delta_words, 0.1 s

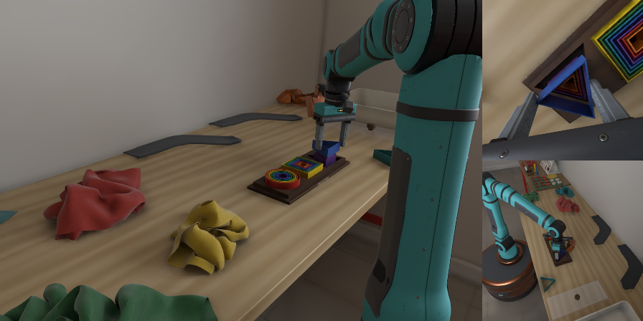R 272 391 1062, 0 100 -1, -93 -1 -37, 70. Camera 462, 1 39 92, 100 -3 0

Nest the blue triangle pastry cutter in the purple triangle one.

R down 9 tipaway 0 close 1
